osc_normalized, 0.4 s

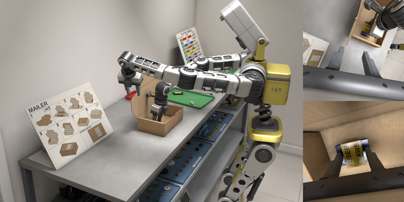R 524 96 885, 17 -3 -99, -20 -98 0, 55. L 604 235 1104, 0 -42 -91, -100 3 -1, 44. Base. Camera 69 1688 1699, 27 -88 -38, -96 -29 0

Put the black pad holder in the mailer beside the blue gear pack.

[-0.090, -0.025, 0.478, 0.000, 0.000, 0.000, 0.00, 0.000, 0.000, 0.000, 0.000, 0.000, 0.000, 0.20, 0.000, 0.000, 0.000]
